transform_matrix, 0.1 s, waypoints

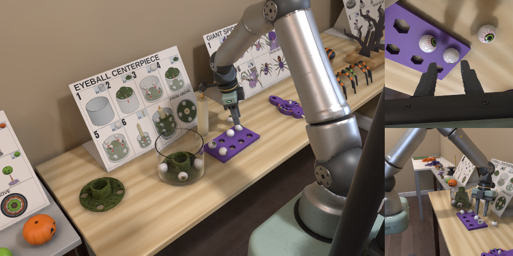R 502 -153 67, -20 -17 -97, 67 -74 0, 35. Base. Camera -196 608 788, 63 -50 -60, -64 -76 -4
matrix: 0.719 0.668 -0.195 0.502 0.645 -0.745 -0.172 -0.153 -0.260 -0.003 -0.966 0.067; gripper: 0.035
base: 0.000 0.000 0.000

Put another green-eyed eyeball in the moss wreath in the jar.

matrix: 0.728 0.659 -0.190 0.506 0.636 -0.752 -0.171 -0.155 -0.256 0.004 -0.967 0.061
